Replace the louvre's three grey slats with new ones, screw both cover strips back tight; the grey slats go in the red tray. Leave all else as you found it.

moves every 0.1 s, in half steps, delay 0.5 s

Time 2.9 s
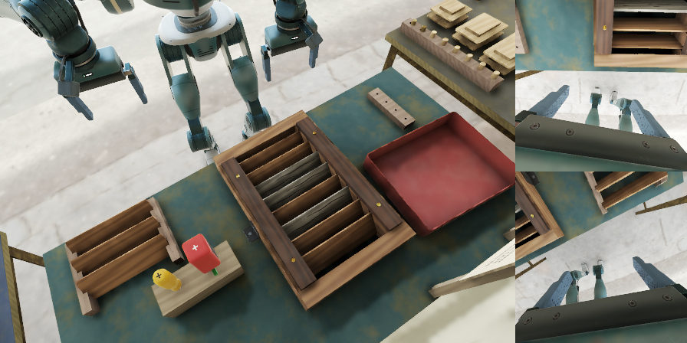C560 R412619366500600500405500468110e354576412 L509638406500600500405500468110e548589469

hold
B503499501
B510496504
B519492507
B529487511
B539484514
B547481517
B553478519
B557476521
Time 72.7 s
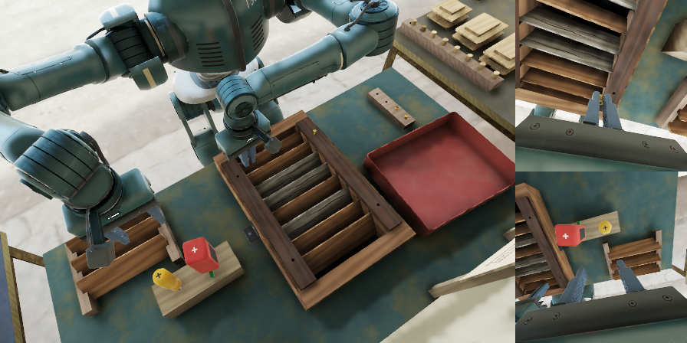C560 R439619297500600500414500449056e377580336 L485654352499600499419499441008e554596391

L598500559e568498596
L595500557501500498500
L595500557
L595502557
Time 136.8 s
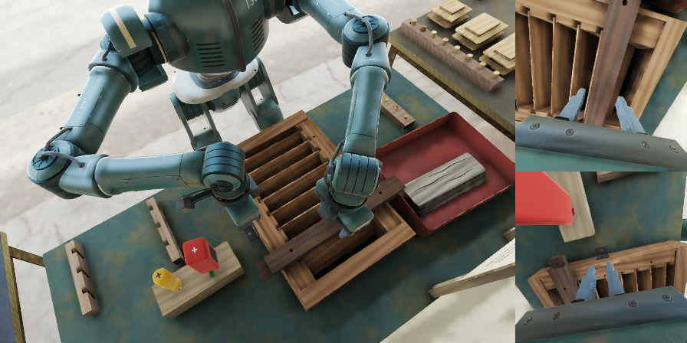C560 R477652313500600500449500586019e403608321 L528662311499600500552500414056e544604385

L500500500501500498460
L500498500500500500460
L502498501500500500460
L500498500500500500490
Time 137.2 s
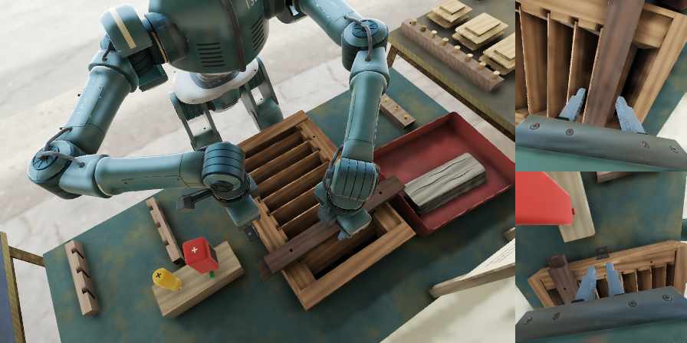C560 R477651313500600500449500586019e403608321 L528664311499600500552500414056e544605385

L500500500500500500490
L500500500500500500490
hold
hold
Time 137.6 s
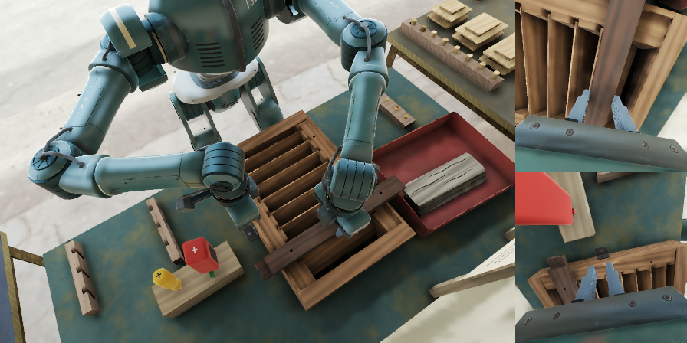C560 R477652313500600500449500586019e403608321 L528664311500600500552500414039e543605384

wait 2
L503480502500502500500
L513464509500506500500
L539470531500518500500
L561488553500530500500
L569496566500540500500
R504500501500500500537 L559500566500544500500
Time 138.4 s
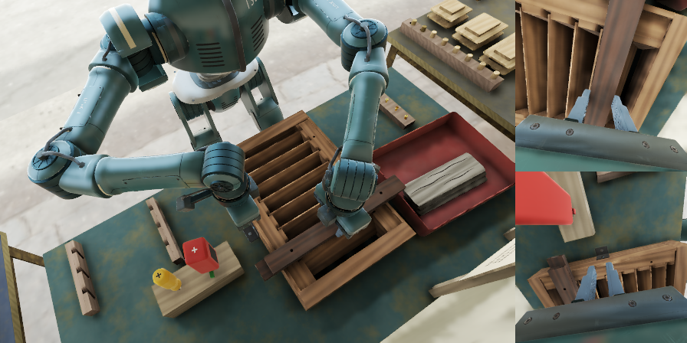C560 R477652313500600500449500586019e403608321 L528664311500600501552501414039e544604385

R520504499 L548502564502548501500
R542508499 L538502562502550501500
R567512497 L532504560502550501500
R586514498 L530504559500550500500e545492552
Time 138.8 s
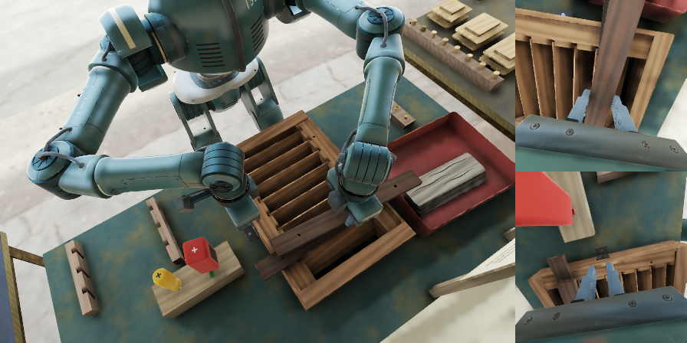C560 R477652313500600500449500586019e403608321 L535659317501600500540500409039e554601390

R595516499 L529504558500550500500
R596516497 L526502558500550500500
R596516497 L526504558502550501500
R596516497 L529502558503550499500
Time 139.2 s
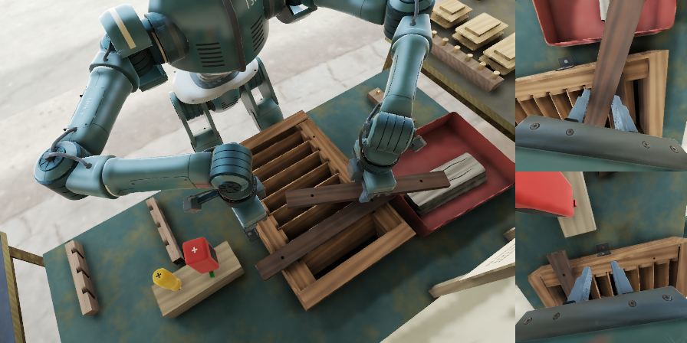C560 R483653313500600501449499586045e412608320 L547659333500600500501500400039e572601405

R596516497 L529504558503552499500
R589514497 L527502557500552500500
R570510497 L527504557500550500500
R550508498 L527502557500548500500
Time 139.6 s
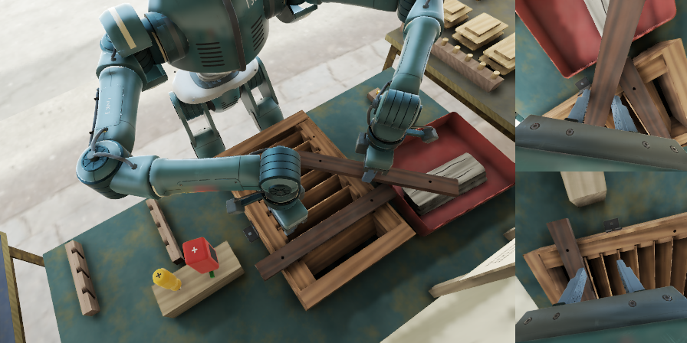C560 R504656312499600501449499586056e432609322 L553660346500600500464500407039e581600417

R526504498 L522502546502540501500
R508500498498498499500 L515500534502530501500
L508500520500516500500
hold
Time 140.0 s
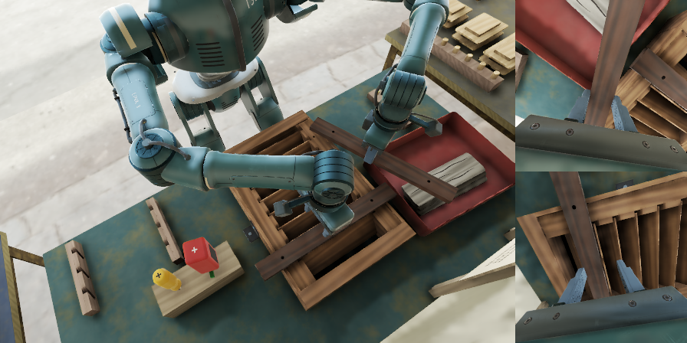C560 R523659312499600501449498586056e452609329 L559661358500600500432500427039e586601429

hold
hold
hold
R499518502
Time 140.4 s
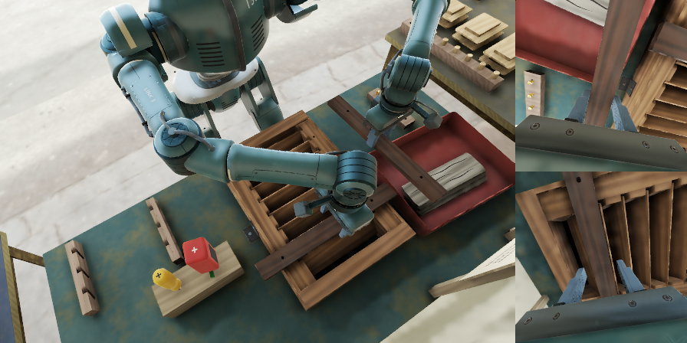C560 R528660312499600501448499585056e455609331 L563662367500600501415500448039e589602437

R499534502499502497500
R500538500
R500528500500500500500
R500516500
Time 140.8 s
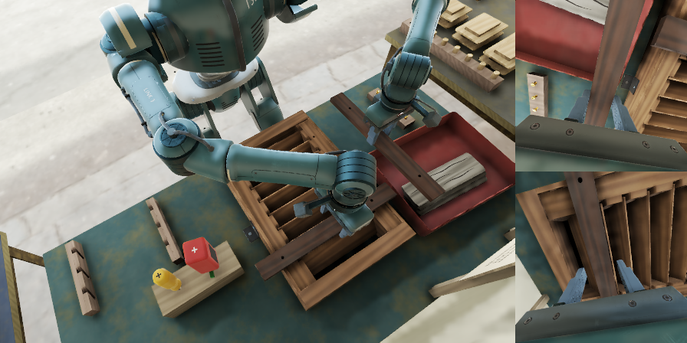C560 R528660312500600500448499585056e455609331 L563662368500600501414500449039e589602438

hold
hold
R500500500500500500460
R500500500500500500460
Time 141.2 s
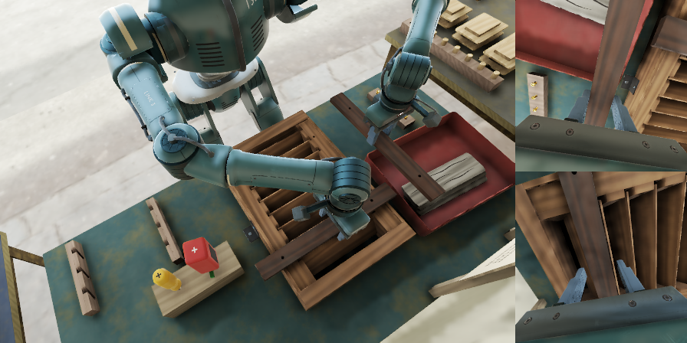C560 R528667312500600500449500586056e455613331 L563662367500600501414500448039e589602438

R500500500500500500460
R500498500500500500460
R499498502500500500460
hold
hold
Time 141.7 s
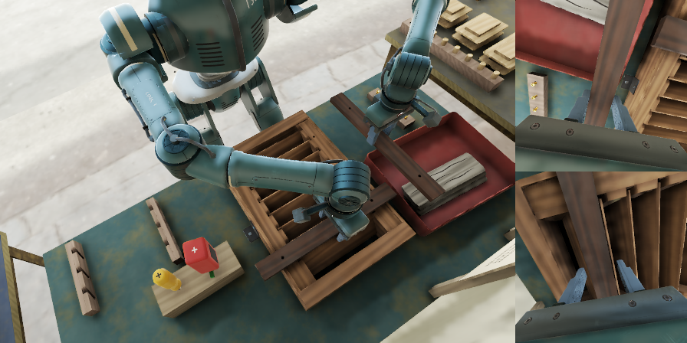C560 R528668312500600500448500586051e455613331 L563662367500600500414500448039e589602438

hold
R499480502500498500500
R497462505500492500500
R491466510500478500500
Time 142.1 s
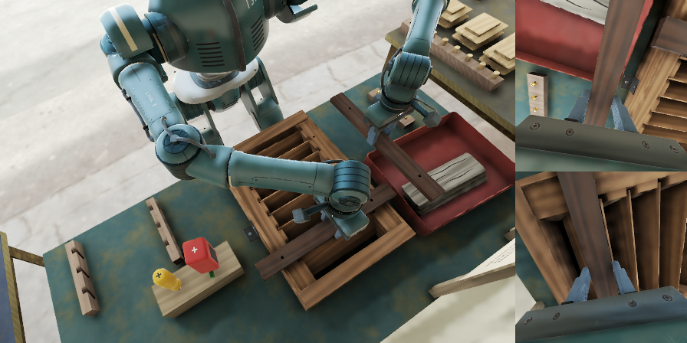C560 R528667312500600500448500586039e455613331 L563662367500600501414500448039e589602438

R483482518500464500500
R481494521500458500500
R480498523500458500500
R480498523500458500500
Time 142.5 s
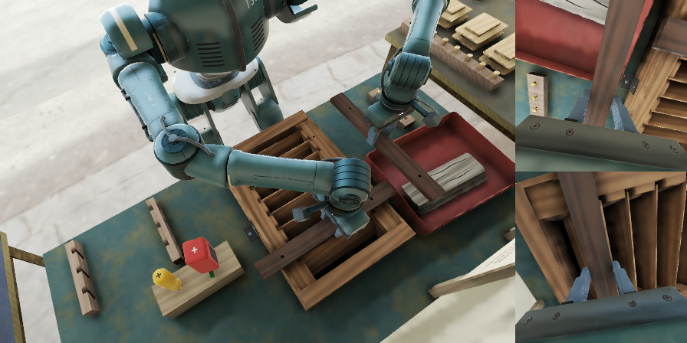C560 R528665313500600500447500585039e454612331 L563662367500600501414500448039e589602438

R478498522500458500500
R478498519500458500500
R477500520502458501500 L497500498
R473500518502458501500 L480500487
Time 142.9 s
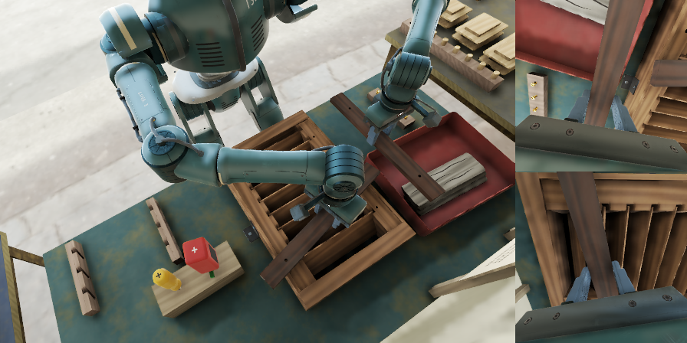C560 R524661317501600500424501566039e449610328 L563662367500600501414500448039e589602438

R471500514500458500500 L461502476
R466500511500458500500 L443502466
R460500509500458500500 L431502459498502499500e477492438
R452500504500458500500 L428504456e472490435
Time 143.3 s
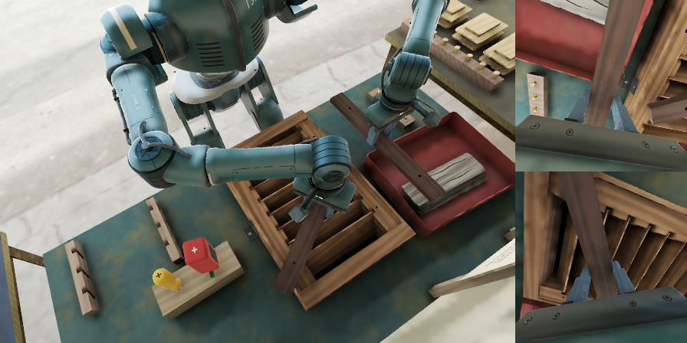C560 R519661321501600500408501539039e443611325 L563662367500600501414500448039e589602437

R445502499497456501500 L428504456498500499500
R442504497497458501500 L446502466
R440504496500458500500 L462500477
R440504496500458500500 L478500485497500501500
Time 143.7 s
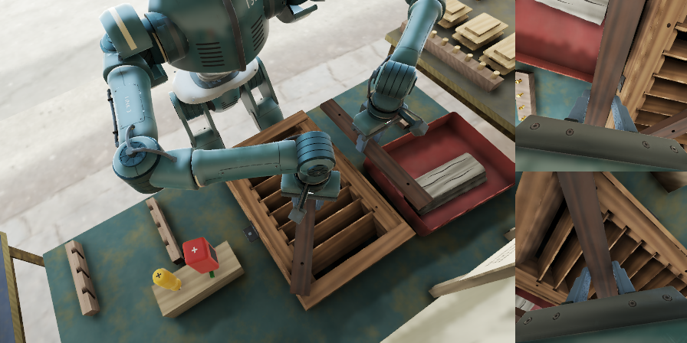C560 R512662324501600500400501508039e436611323 L552663360500600500414500449039e586602427

R442504497500460500500 L488500492
R451502498499466502500 L495500497
R463502497500476500500
R478500497500484500500
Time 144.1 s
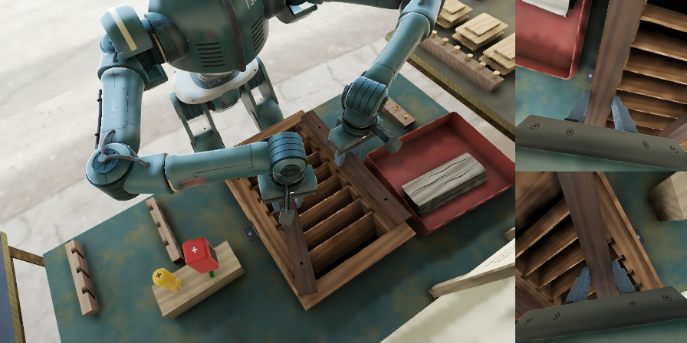C560 R499662323501600499403501475039e423612320 L540663353501600500414501449039e580601416

R488500499500492500500
hold
hold
hold
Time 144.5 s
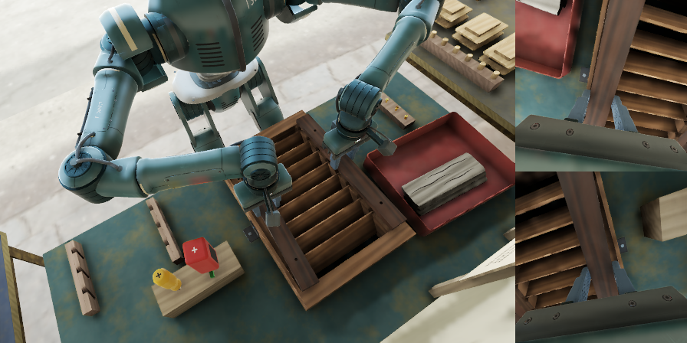C560 R489663322502600498412501452039e413612320 L538664352501600499414500449039e579602415

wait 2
R500506500 L499506502
R500514500 L499514502
R500518500 L499518502501500498500
R500516500 L500516500
R499510502 L498510503
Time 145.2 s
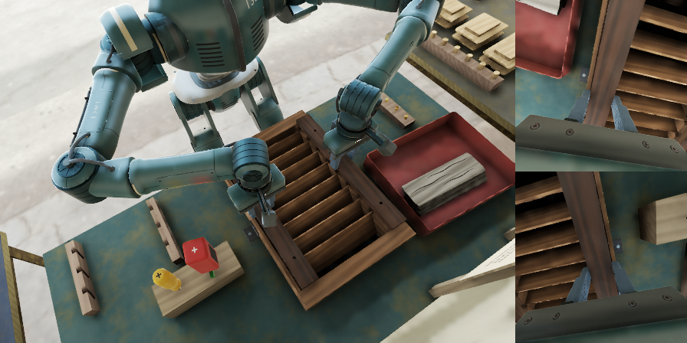C560 R487663322502600498414501449039e411612320 L538664352501600499414500449039e579602415

R498504503 L498504506
R497502505501500503500 L499504504502500501500
R498506503502500504500 L501506503503500502500
R497506498 L503506502
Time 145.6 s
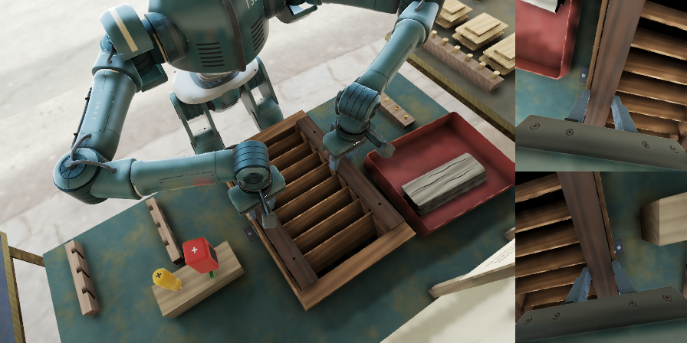C560 R488666322502600499414501449039e411614320 L538667352501600500414501449039e579603414

R493502496 L505502503
L505500503
R498500496500500500500
hold
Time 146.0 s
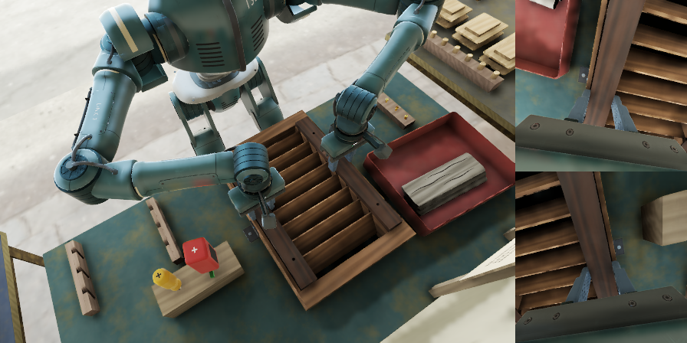C560 R487668323501600499414500449039e412614320 L538668353501600500414501449039e579604414

hold
R498500499499500502517 L502500501501500498517
hold
R502500501 L499498502
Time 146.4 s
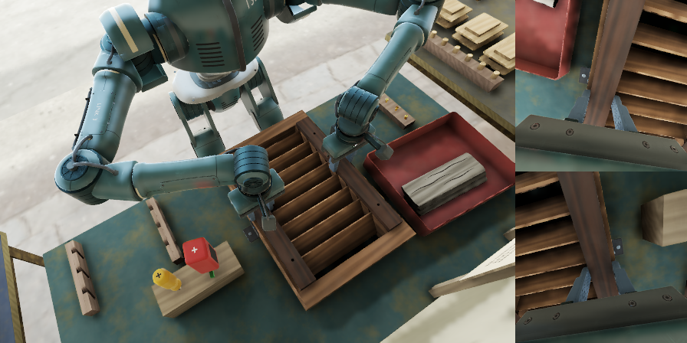C560 R487668322501600500414500449039e411614320 L538669353500600500414500449039e580604415

hold
hold
hold
hold
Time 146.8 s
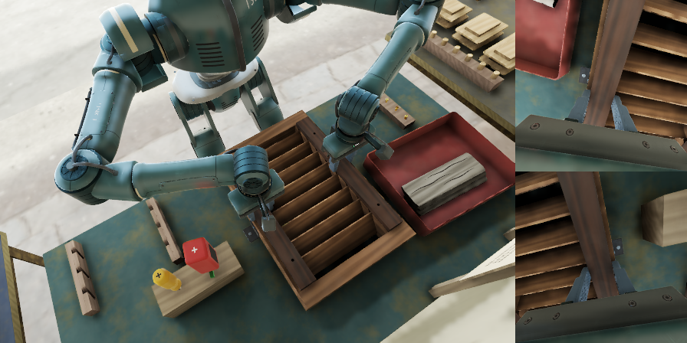C560 R486668322500600500414500449048e411614320 L539669353501600500414501448044e580604415

hold
R500478500 L500478500500500500464
R498454499 L502456504
R486432493 L516450526
R471424483 L534462554500498500500
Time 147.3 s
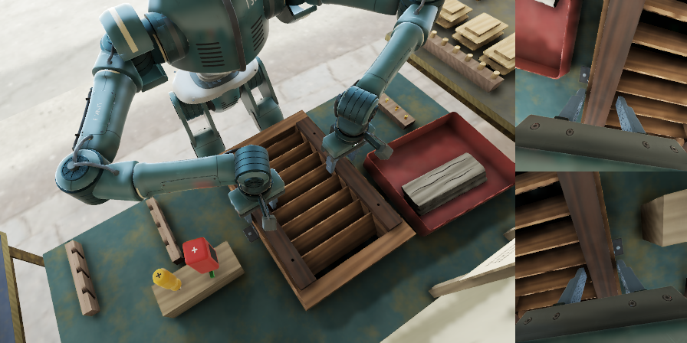C560 R487668322500600499414500449056e411614320 L538668353501600501414501449056e579604415

R450426474 L548478576500496500500
R431436466e436470510 L553492589500494500500
R421440459e432470515 L555498593500494500500
R423440457 L555500593500494500500e528504613
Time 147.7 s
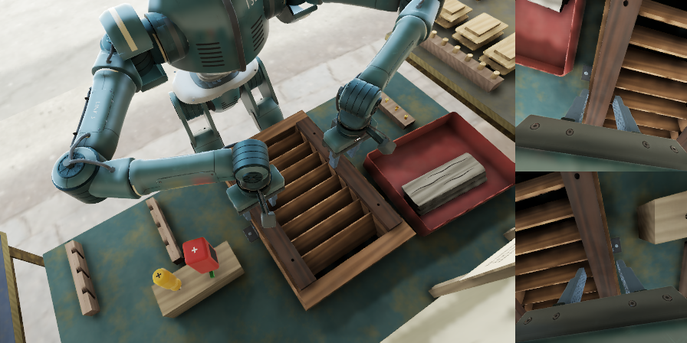C560 R486660322500600499414500449056e410611320 L540661355501600501414501449036e581601417

R423440457 L556502596
R424440459 L554498592502496501500
R421442459502500501500 L555506593503494499500
R424442459e457474521 L557512591
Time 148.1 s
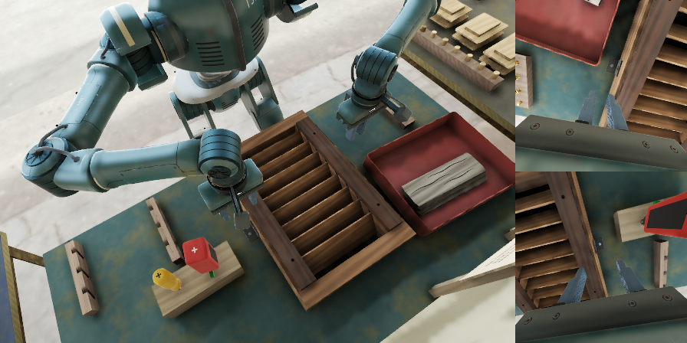C560 R472645314500600499414500449056e398604322 L550658373501600500416500445020e589600437

R424442459e458472523 L555528590501498498500
R426444462e467474521 L551540585500498500500
R442456468e476474518 L547550580
R458468476 L545552576
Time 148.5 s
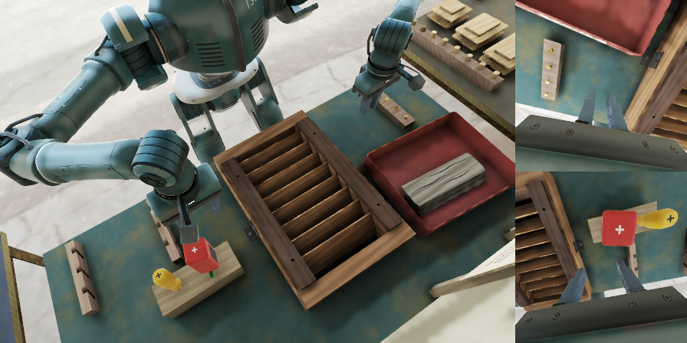C560 R456633305500600500414500448056e387600326 L562659393500600500418500443020e591603462

R479484488 L535544560
L524532543
L514516522
hold
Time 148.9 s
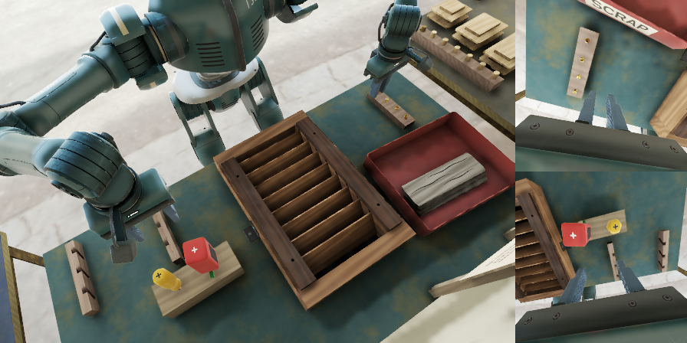C560 R441621297500600500414500449056e379594331 L573667412500600500419500441020e586608486

hold
L498500499
hold
L500500500
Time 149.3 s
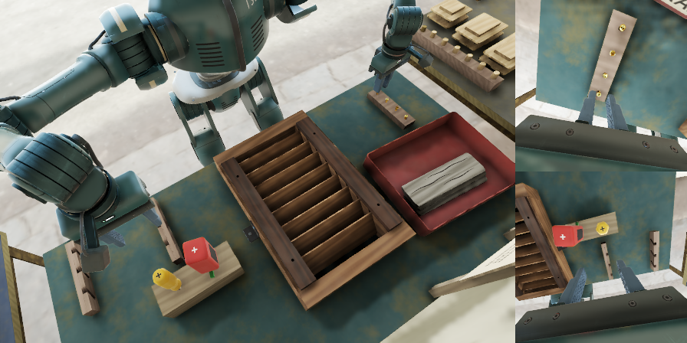C560 R438619296500600500414500448056e378594331 L579674422500600500419500441020e580610496

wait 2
L501514498
L501528498
L500532500
L500524500
L500514500
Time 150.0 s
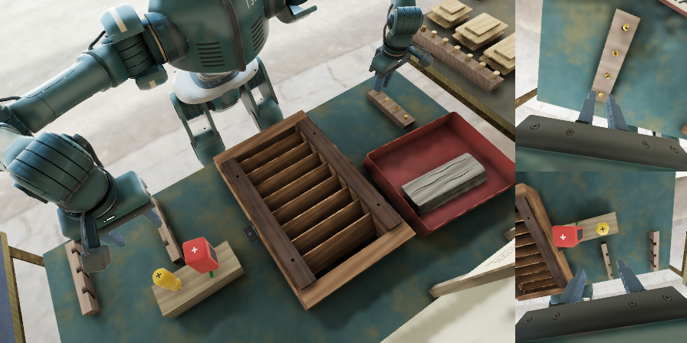C560 R438619296500600500414500449056e378594331 L579674422500600500419500441020e580610496

hold
hold
L500500500500500500480
hold
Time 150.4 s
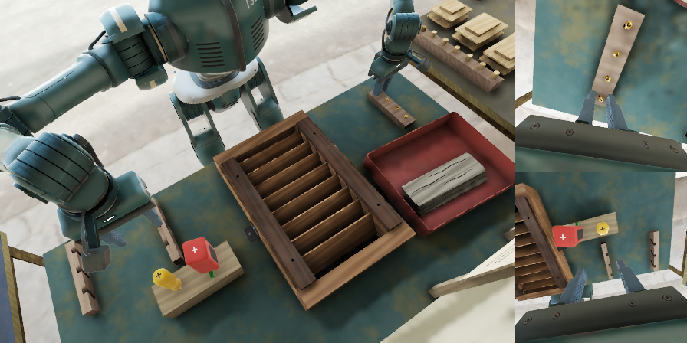C560 R438619296500600500414500449056e378594331 L579679422500600500419500441020e581610495

hold
hold
hold
hold
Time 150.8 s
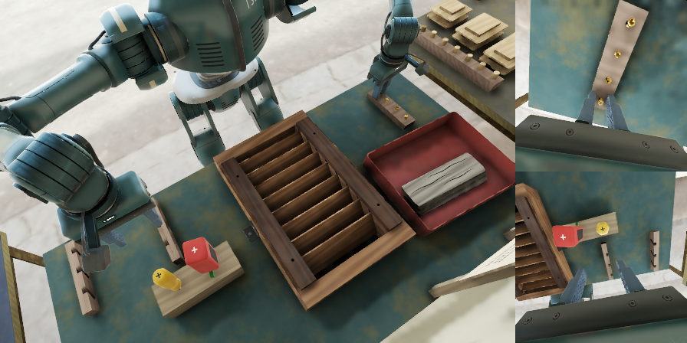C560 R438619296500600500414500449056e378594331 L579680422500600500419500441020e581610495

L500490500
L500480500
L500466500
L500452500
L500430500
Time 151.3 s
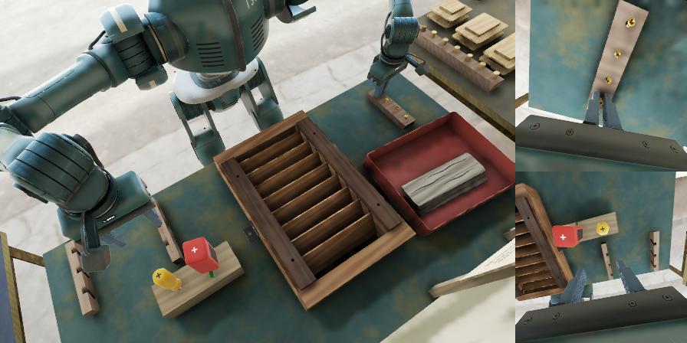C560 R438619296500600500414500449056e378594331 L579680422500600500419500441008e581610495

L497416498
L483416486
L467430470
L444458450
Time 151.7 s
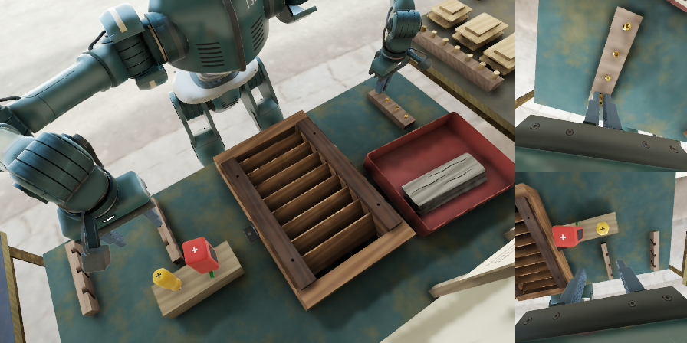C560 R438619296500600500414500449056e378594331 L579673422500600500419500441008e580610496

L427488436
L419502431e534474400
L419502431
L417500430
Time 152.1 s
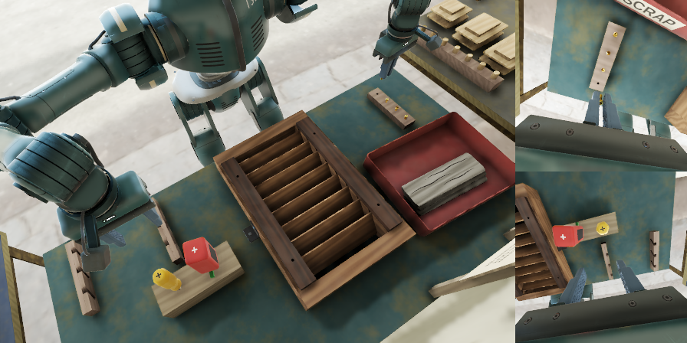C560 R438619296500600500414500449056e378594331 L575656418500600500419500441008e582608493

L416502429
L419502431
L419500431e490478380
L419502431e480480383
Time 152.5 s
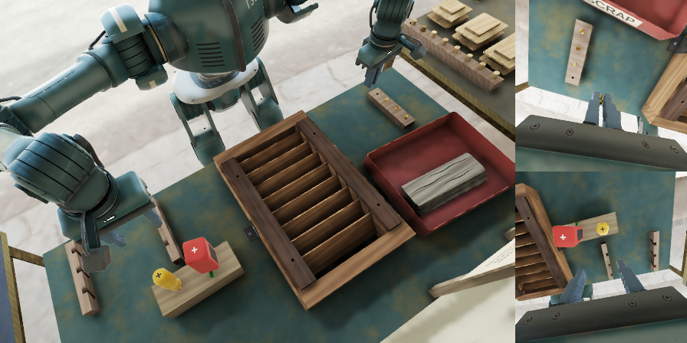C560 R438619296500600500414500449056e378594331 L559655404501600501419501441008e590603472

L424506437e472490392
R500500500 L441512451e476496421
L462514467
L481512482
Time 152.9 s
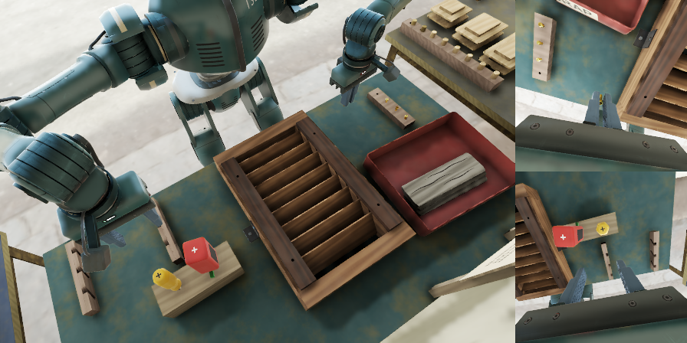C560 R438619296500600500414500448056e378593331 L541655389501600501419501441008e590599445

L491508492
hold
hold
hold
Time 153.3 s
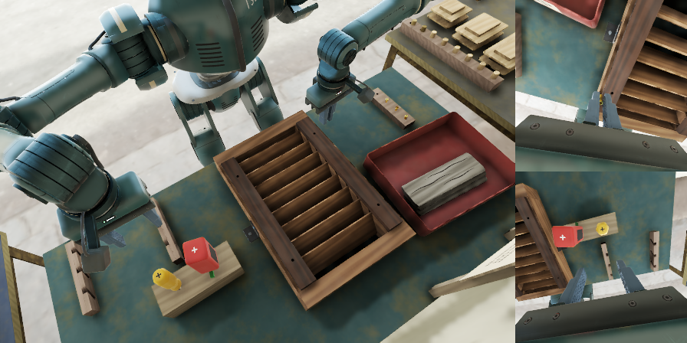C560 R438619296500600500414500449056e378594331 L529657378501600501419501441008e585597427

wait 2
L493506500
L487512498499498502500
L485516497
L487516498
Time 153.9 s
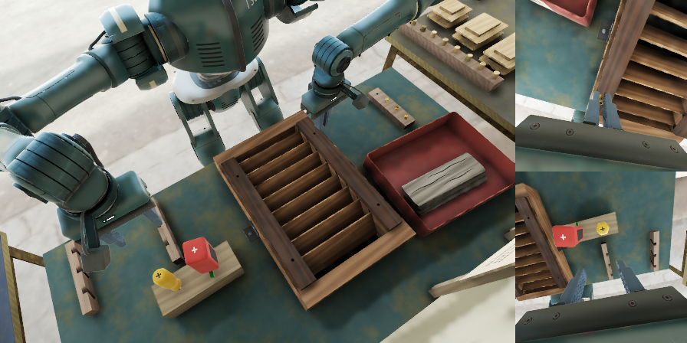C560 R438619296500600500414500449056e378594331 L527658377501600500419501441008e584598425

L492514497
L499512497
L501512498
L500510500
L500506500
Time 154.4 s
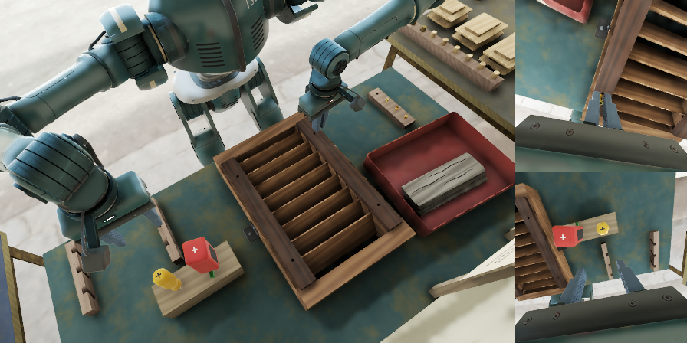C560 R438619296500600500414500449056e378594331 L525661377500600500420500441008e583599423

hold
hold
hold
L500506500
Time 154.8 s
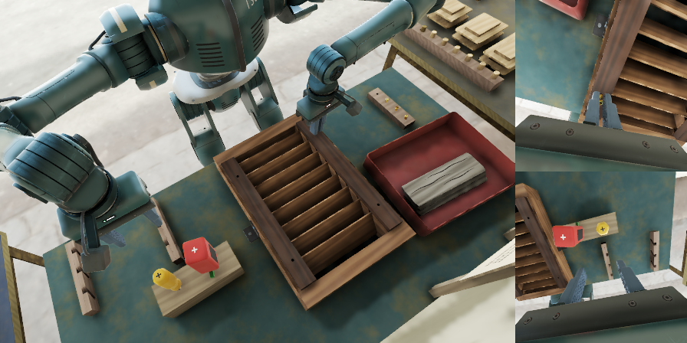C560 R438619296500600500414500449056e378594331 L525663376500600500420500441008e583601422

L500510500
L498512499
L498512499
L500508500
hold
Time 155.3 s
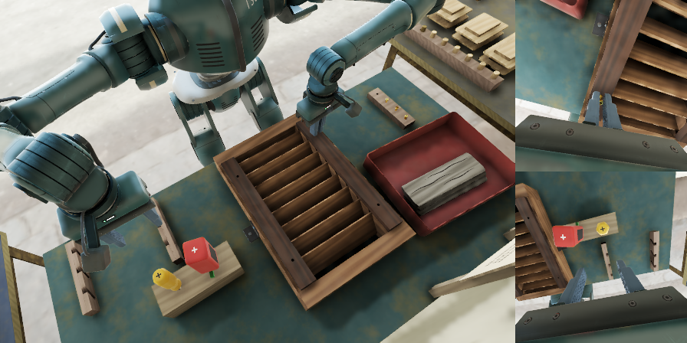C560 R438619296500600500414500449056e378594331 L525664376500600500420500441008e583601422

hold
L500504500502500501512
hold
hold
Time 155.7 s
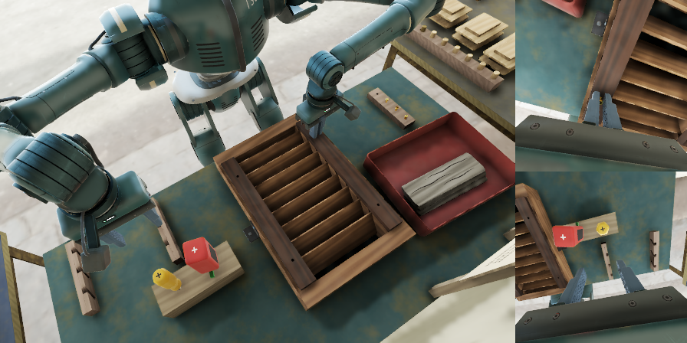C560 R438619296500600500414500449056e378594331 L525666376500600500420500441008e583602422

hold
hold
hold
L505478503
L515458510
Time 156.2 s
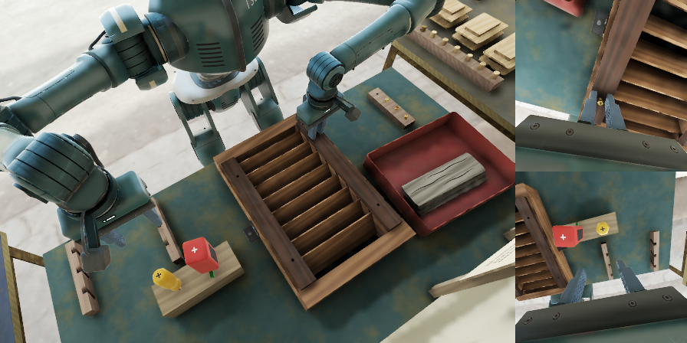C560 R438619296500600500414500449056e378594331 L524667376500600501420500441020e583602422

L543462526
L572478544
L587490554
L588496555e525500613
L588500555
